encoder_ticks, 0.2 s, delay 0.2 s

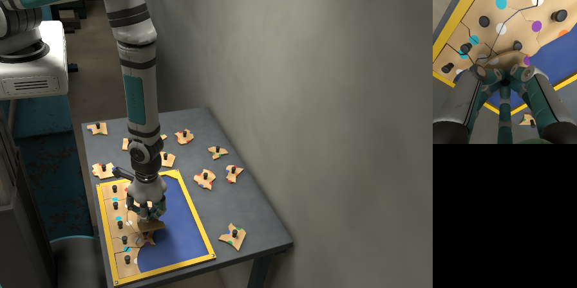R joints 45 59 118 -2 3 -37, 327 -270 926, -1 0 -100, 99 -11 -1, 10, tips 0 -13 145, 12 -4 146, 8 11 145, -7 11 145, -12 -4 145. Torso joints 966. Base. Camera 219 -977 1751, 31 73 -62, 94 -32 9
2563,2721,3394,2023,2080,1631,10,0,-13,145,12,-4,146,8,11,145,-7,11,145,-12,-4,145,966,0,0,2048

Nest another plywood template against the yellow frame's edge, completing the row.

2673,2751,3278,2040,2162,1432,0,0,0,137,-6,3,133,-4,-5,132,3,-4,133,9,1,131,966,0,0,2048
